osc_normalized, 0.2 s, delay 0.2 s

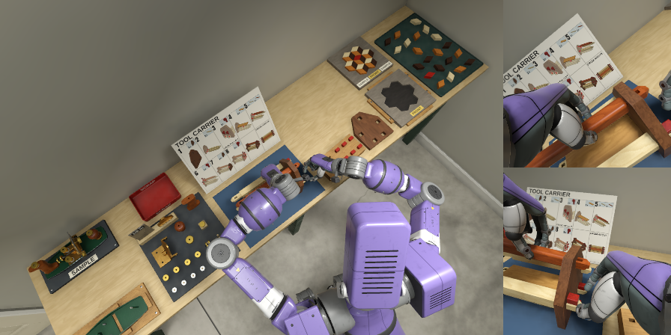R 544 -74 119, -5 47 -88, 98 17 3, 14, tips 15 26 124, 15 67 125, 7 44 70, -10 40 66. L 563 67 156, -4 -1 -100, -99 -16 4, 18, tips 17 -34 125, 22 -67 125, 3 -67 124, -10 -40 66. Base. Camera 185 222 1349, 36 -7 -93, -38 -92 -8

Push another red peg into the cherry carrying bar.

[0.037, -0.292, -0.043, -0.110, -0.015, 0.047, 0.70, 0.000, 0.000, 0.000, 0.000, 0.000, 0.000, -0.006, -0.001, 0.008, 0.000, 0.000, 0.000, 0.000, 0.000, 0.000, 0.000, 0.000, 0.000, 0.94, 0.000, 0.000, 0.000, 0.000, 0.000, 0.000, 0.000, 0.000, 0.000, 0.000, 0.000, 0.000, 0.000, 0.000, 0.000]
